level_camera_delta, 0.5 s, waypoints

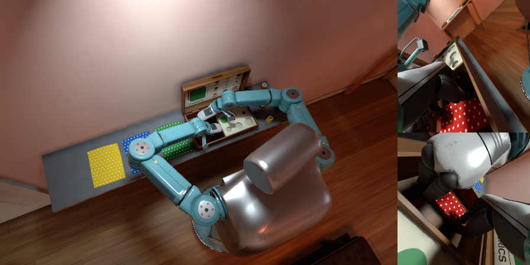R 117 1105 532, -9 97 21, -91 0 -41, 0, tips 13 32 124, 21 42 122, 6 45 63. L 173 1102 438, 0 100 0, -87 0 -50, 0, tips 14 -37 125, 17 -51 125, 6 -44 66. Base. Camera 1136, 8 92 38, 100 -9 0

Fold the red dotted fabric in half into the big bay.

R502504501t503500499i497512502m500499507 L502504501500500500500t501504499i499491501m500500505
